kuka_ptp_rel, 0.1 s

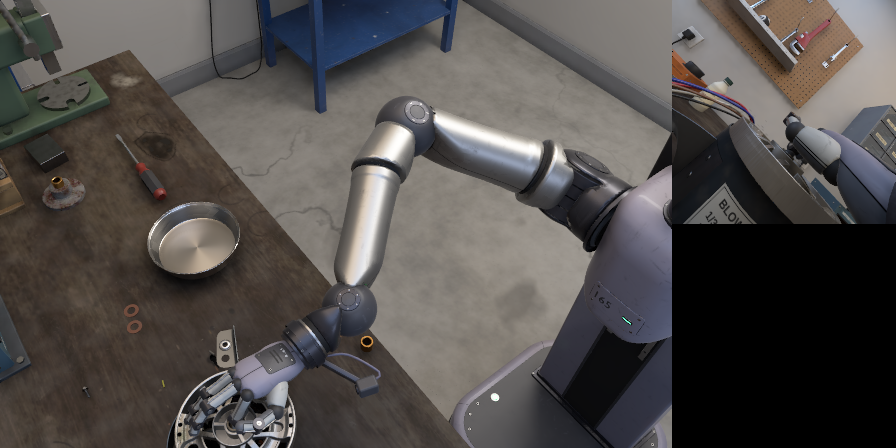R joints -58 135 -124 97 20 39 -78, 683 -148 985, 69 7 -72, 72 -2 69, 0, tips 46 77 57, 17 35 97, 3 90 105, -11 90 102. Torso joints 628. Camera 736 168 1723, -35 -52 -77, -81 58 -2

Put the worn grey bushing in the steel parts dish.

PTP_REL {A1 0.42, A2 0.17, A3 -0.08, A4 -0.14, A5 0.65, A6 -0.10, A7 -0.37}
SET_index({index_x 0.0, index_y 1.2, index_z 1.9})
